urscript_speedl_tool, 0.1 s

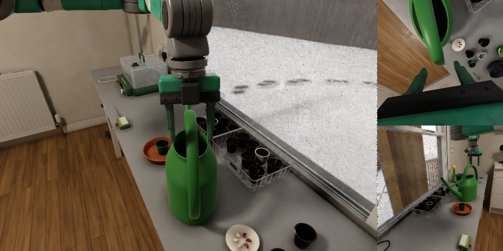R -3 277 397, 1 99 -17, 100 -1 5, 66. Camera 1375, -2 54 84, 100 3 0

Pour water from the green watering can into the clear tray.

speedl(in_tool([0.000, 0.002, -0.145, 0.00, 0.00, 0.00]), a=5)
rq_move(102)
